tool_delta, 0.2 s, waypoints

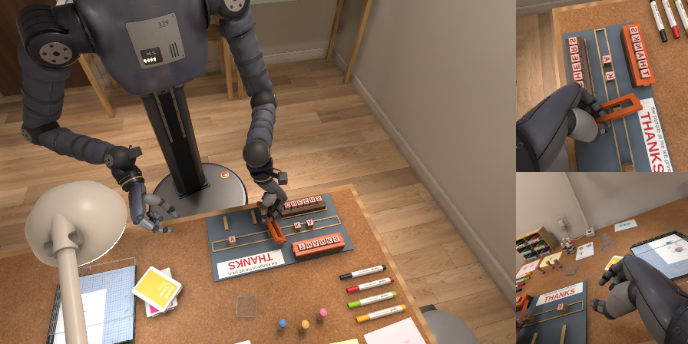R -231 686 358, 80 57 -17, -21 0 -98, 15, tips 15 26 124, 15 67 125, 6 43 74, -10 40 66, -21 39 60. L 33 757 405, -29 78 -56, -78 -53 -34, 0, tips 15 -36 123, 16 -56 124, 7 -44 64, -9 -41 57, -21 -40 52. Base. Camera 811, 0 79 61, 100 0 0

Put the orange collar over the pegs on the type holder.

R500501500500501500499t500500500i500500500m500500500r500500500l500501499 L495513492536490539500t501487495i502513495m500499498r499497498l500498499 B500500501
